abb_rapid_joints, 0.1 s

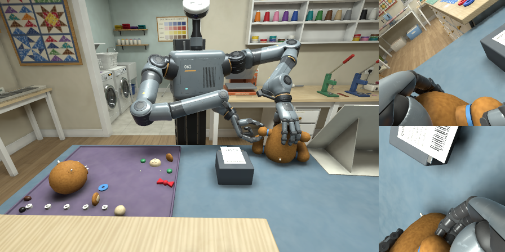R joints 50 30 -66 118 -164 63 29, 451 169 112, 55 83 0, 29 -19 -94, 32, tips 16 21 123, 26 70 124, 6 69 125, -14 43 56. L joints 69 99 -91 139 41 -41 71, 502 229 111, 2 -4 -100, -98 19 -3, 94, tips 8 7 123, 29 -101 125, 6 -106 124, -18 -102 121. Torso joints 626. Base. Camera 1067 -293 469, -88 22 -42, 24 97 -2
T_ROB_R: MoveAbsJ [50.4,30.1,-65.6,118.0,-163.6,63.1,29.2], vmax, fine, tool0;
T_ROB_R: g_MoveTo 32.3;
T_ROB_R: Set_thumb [16.1,20.9,123.2];
T_ROB_R: Set_index [25.7,70.2,124.3];
T_ROB_R: Set_middle [5.6,69.3,124.8];
T_ROB_R: Set_ring [-13.6,43.1,56.3];
T_ROB_L: MoveAbsJ [69.0,98.7,-90.7,138.6,41.1,-40.5,71.1], vmax, fine, tool0;
T_ROB_L: g_MoveTo 94.5;
T_ROB_L: Set_thumb [8.4,7.0,122.6];
T_ROB_L: Set_index [28.6,-101.4,124.5];
T_ROB_L: Set_middle [5.6,-106.5,124.1];
T_ROB_L: Set_ring [-17.5,-101.6,120.8];
Set_torso [626.3];
Set_base [0.0,0.0,0.0];

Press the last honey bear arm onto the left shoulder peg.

T_ROB_R: MoveAbsJ [50.5,30.3,-65.5,117.9,-163.3,62.9,29.0], vmax, fine, tool0;
T_ROB_R: g_MoveTo 20.0;
T_ROB_R: Set_thumb [16.1,21.8,123.2];
T_ROB_R: Set_index [25.7,70.3,124.3];
T_ROB_R: Set_middle [5.6,68.8,124.9];
T_ROB_R: Set_ring [-13.5,43.2,56.3];
T_ROB_L: MoveAbsJ [67.9,98.0,-91.3,138.2,39.5,-39.7,71.9], vmax, fine, tool0;
T_ROB_L: g_MoveTo 79.4;
T_ROB_L: Set_thumb [18.3,-49.1,120.7];
T_ROB_L: Set_index [26.5,-68.7,126.6];
T_ROB_L: Set_middle [5.6,-85.2,124.8];
T_ROB_L: Set_ring [-17.3,-93.0,122.3];
